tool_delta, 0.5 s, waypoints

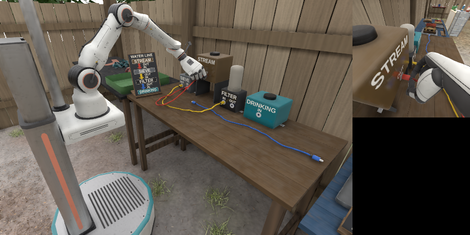R 173 411 1330, 37 85 37, 60 9 -80, 0, tips 23 56 154, 26 81 156, 9 63 89, -14 60 80, -31 59 72. Base. Camera 579, 0 48 88, 100 1 0

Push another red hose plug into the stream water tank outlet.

R522495504500501499500t505525485i505475484m500501500r500500500l501500500 B501500500
